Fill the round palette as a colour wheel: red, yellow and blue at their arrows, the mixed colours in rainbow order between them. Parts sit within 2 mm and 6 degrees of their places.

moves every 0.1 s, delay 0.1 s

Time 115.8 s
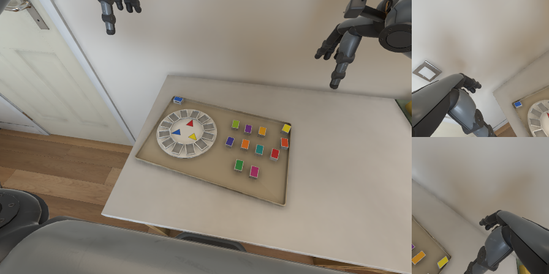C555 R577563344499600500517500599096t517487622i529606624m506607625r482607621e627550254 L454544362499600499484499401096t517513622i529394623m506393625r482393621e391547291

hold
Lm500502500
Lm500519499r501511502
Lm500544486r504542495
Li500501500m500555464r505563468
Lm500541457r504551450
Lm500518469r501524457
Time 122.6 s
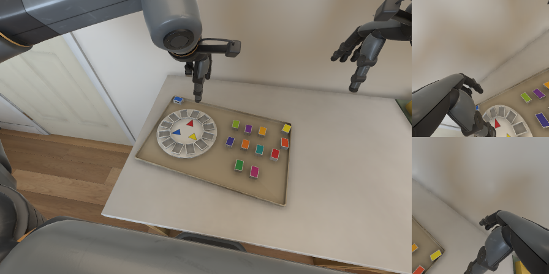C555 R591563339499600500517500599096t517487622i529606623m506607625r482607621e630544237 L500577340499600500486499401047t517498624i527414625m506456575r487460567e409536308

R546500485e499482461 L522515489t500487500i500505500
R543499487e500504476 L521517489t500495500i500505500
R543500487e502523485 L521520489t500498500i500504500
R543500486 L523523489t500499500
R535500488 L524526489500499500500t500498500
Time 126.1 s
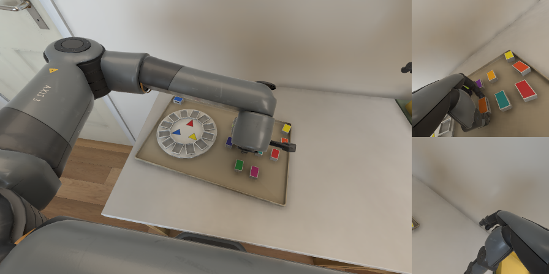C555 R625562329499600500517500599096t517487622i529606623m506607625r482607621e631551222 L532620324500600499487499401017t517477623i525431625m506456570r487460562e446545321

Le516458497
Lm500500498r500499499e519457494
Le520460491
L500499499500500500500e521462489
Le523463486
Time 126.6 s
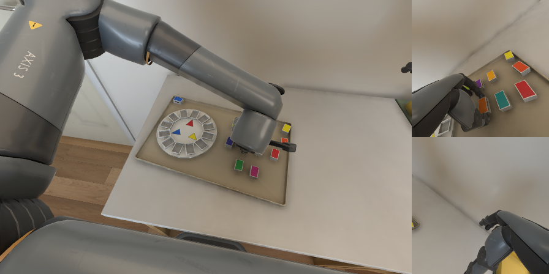C555 R625563329499600500517500599096t517487622i529606623m506607625r482607621e630551222 L531620324500600499488499401017t517477623i526431625m506456567r487459560e456523318

L500500500e525464483
Le526466480
Le527468477
Le528471474
L500497500e523476476
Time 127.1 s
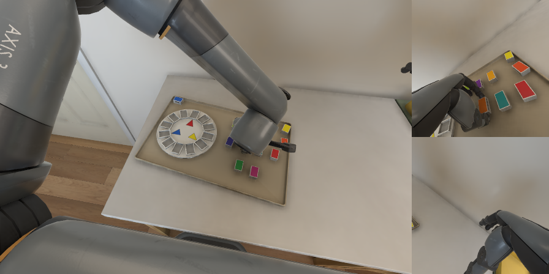C555 R625563329499600500517500599096t517487622i529606623m506607625r482607621e631551222 L531620325500600499488499401017t517477623i526431625m506456567r487459560e471505306

L500490499e508483485
L498483501500502500500e493486493
L493480504500507500500
L488482508500513500500
L481488513500520500500
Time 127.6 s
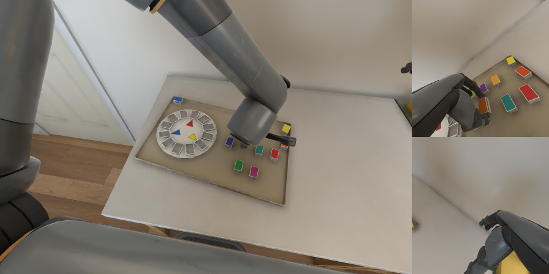C555 R625563329499600500517500599096t517487622i529606623m506607625r482607621e630551222 L529612326500600499477499403017t517477623i526431625m506456567r487459560e466497301

L475494517500526500500
L472497519501529500500
L472499519501529500500
L475501516500527501500e483492491
L479500515501524500500e518481481
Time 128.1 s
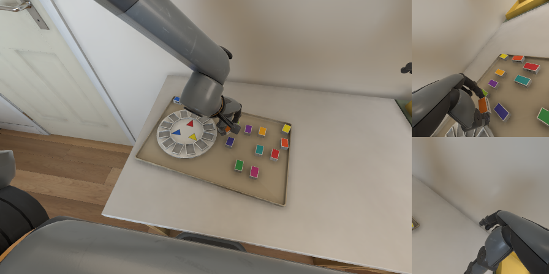C555 R625563329499600500517500599096t517487622i529606623m506607625r482607621e631551222 L515611335499600500432499426017t517477623i526431625m506456567r487459560e447493300

L482499514501522500500e531481481
L483500511500519501500e513493493
L483502510499517501500e493503503
L483504510500515500500
L486505509500513500500
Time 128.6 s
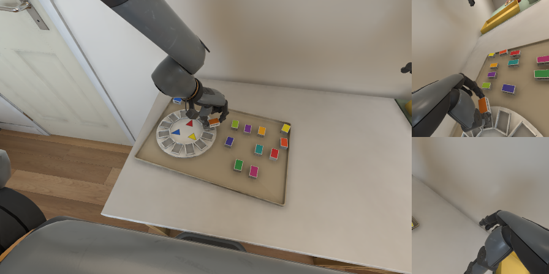C555 R625563329499600500517500599096t517487622i529606623m506607625r482607621e631551222 L505611342500600500411500455017t517477623i526431625m506456567r487459560e450490297

L491506506500510501500
R501500499 L497507503
L500507500500501500500
L500504500
hold
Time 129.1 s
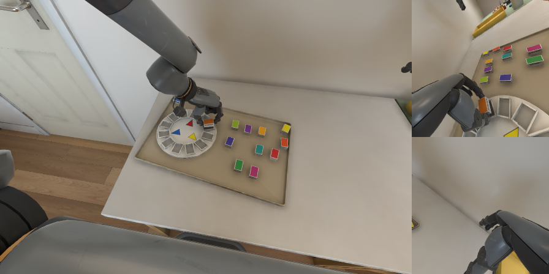C555 R625563329499600500517500599096t517487622i529606623m506607625r482607621e631551222 L503615343500600500407500463017t517477623i526431625m506456567r487459560e448494301

hold
hold
hold
L500502499500498500500
L500504499500496500500
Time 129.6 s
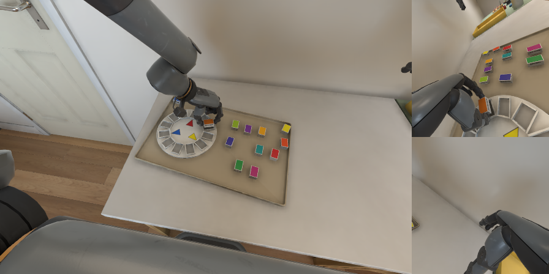C555 R625563329499600500517500599096t517487622i529606623m506607625r482607621e631551222 L503615343500600500407500462017t517477623i526431625m506456567r487459560e448494301

L500505499
L500505499
L500505500
L500505500t501496499
L500503500t501499500i500501500
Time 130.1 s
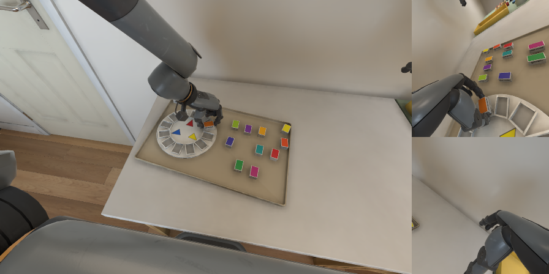C555 R625563329499600500517500599096t517487622i529606623m506607625r482607621e631551222 L503618343500600500408500460017t517477623i525431625m506456567r487459560e447496303

L500501500t500501500i500499500
Lt500501500i500498500
Lt500502500i500498500
Lt500503500i500497500
Lt500504500i500496500
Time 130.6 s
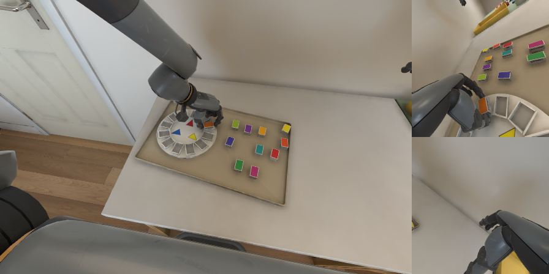C555 R625563329499600500517500599096t517487622i529606623m506607625r482607621e631551222 L503618343500600500408500460021t517480623i526429625m506456567r487459560e447496303

Lt500504500
Lt500502500i500498500m500500501r500500501
Li500499500m500500504r500501503
L500498500i500499500m500500505r500501505
L500491500m500500505
L501484498500499500500m500500504r500500503
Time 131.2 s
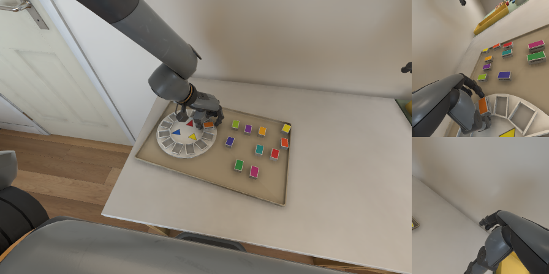C555 R625563329499600500517500599096t517487622i529606623m506607625r482607621e631551222 L503618343500600500408500460026t517483623i526425625m506456572r487460564e448495302

L505482492500495500500r500500502
L511486485500490500500
L519491475500483500500
L526496466500477500500
L531499460500473500500
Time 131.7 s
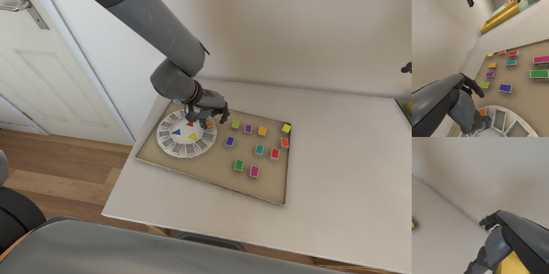C555 R625563329499600500517500599096t517487622i529606623m506607625r482607621e631551222 L509610335500600500418500442026t517483623i526425625m506456575r487460566e453487294

L532500457500471500500e522499497
L532500456500470499500e532501496
L532501457500470499500
L531504459500472500500
L528507462499475500500
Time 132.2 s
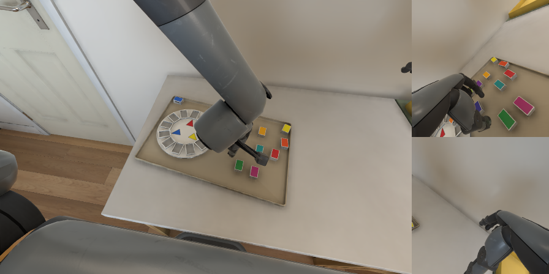C555 R625563329499600500517500599096t517487622i529606623m506607625r482607621e631551222 L527610312500600501461500408026t517483623i526425625m506456575r487460566e472489291

L521509471499480500500
L513509481500487500500
L506505490500494499500
L502501497
hold
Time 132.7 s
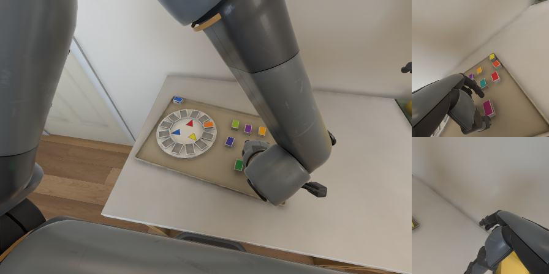C555 R625563329499600500517500599096t517487622i529606623m506607625r482607621e630551222 L535614300500600500487500401026t517483623i526425625m506456575r487460566e484493289

hold
L499504502499500501500
L499509503e501508508
L499511502e501511511
L499510501e501511511
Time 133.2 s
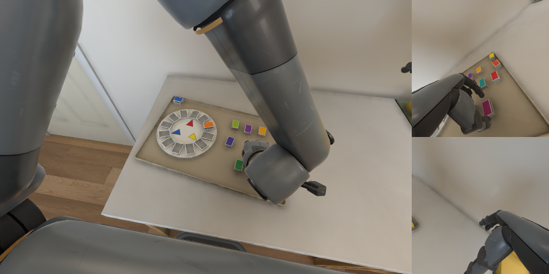C555 R625563329499600500517500599096t517487622i529606623m506607625r482607621e630551222 L535616301499600499487499401026t517483623i526425625m506456575r487460566e484496292

L500508500e501510510
L500506500e500508508
L500504500e500505505
hold
hold
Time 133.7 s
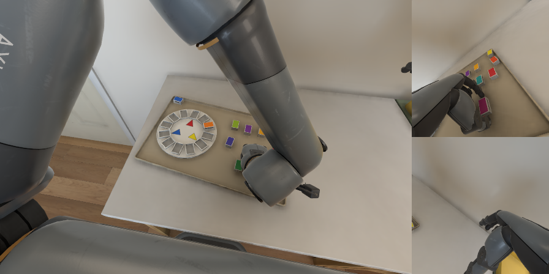C555 R625563329499600500517500599096t517487622i529606623m506607625r482607621e630551222 L535620301499600499487499401026t517483623i526425625m506456575r487460566e485500295

Lt500498500i500502500
Lt500495500i499505500
hold
Lt500496500i499505500
Lt500497500i499505500
Lt500497500
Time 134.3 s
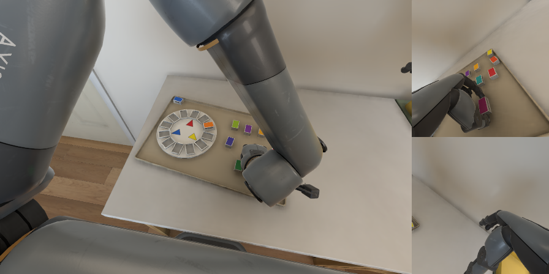C555 R625563329499600500517500599096t517487622i529606623m506607625r482607621e631551222 L535620301499600499487499401019t517478623i526430625m506456575r487460566e485500295

Lt501499500i500502500
Lt501496499i500504499m500500497r500500498
L500498500r500500497
L500492500t500494499i499506498m500500497
L499485501m500500497r500500497
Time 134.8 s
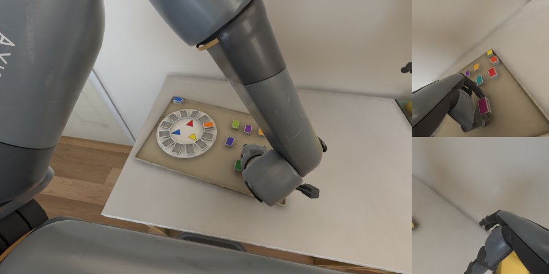C555 R625563329499600500517500599096t517487622i529606623m506607625r482607621e630551222 L535619301499600499487499401018t517478623i525432625m506456572r487460564e484499295

L493481506500499500500i500505499m500500497r500500497
L486481513500497500500m500500497
L477486523500494500500
L469492532500492500500m500500498r500499499
L465497537500490500500
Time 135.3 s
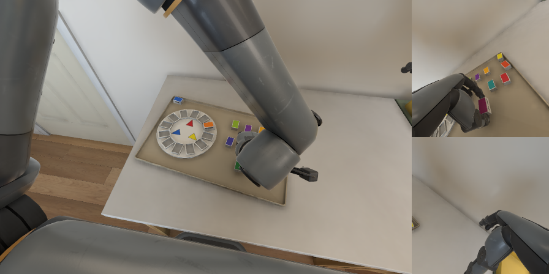C555 R625563329499600500517500599096t517487622i529606623m506607625r482607621e630551222 L527611309499600499493499400017t516478623i525432625m506456568r487460561e470493297

L462499539500490500500e470497506
L461500540500490500500e470498504
L461499540501490500500e470500505
L461499540501490500500e471502505
L461499540500489500500e465507508
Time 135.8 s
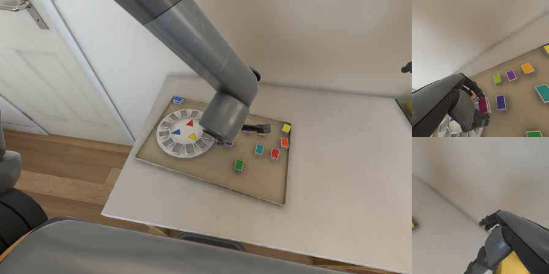C555 R625563329499600500517500599096t517487622i529606623m506607625r482607621e631551222 L506610330500600499512499401017t516478623i525432625m506456567r487459560e453493300

L462499539500490500500e455517512
L462500539501490500500e449525513
L462502538501490500500e456526509
L466503535501491501500e464524506
L475503526500493501500e477517504
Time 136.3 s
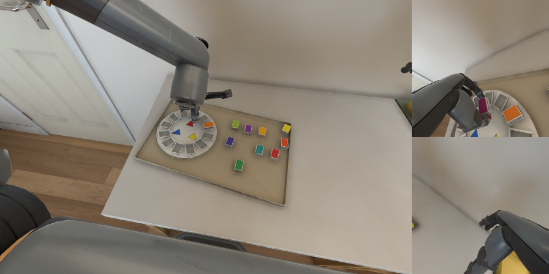C555 R625562329499600500517500599096t517487622i529606623m506607625r482607621e631551222 L485611351500600500531500405017t516477623i525432625m506456567r487459560e429504305

L483504517500495500500
L492507509t502494500r500499499
L498508503
L501506500
L501502499
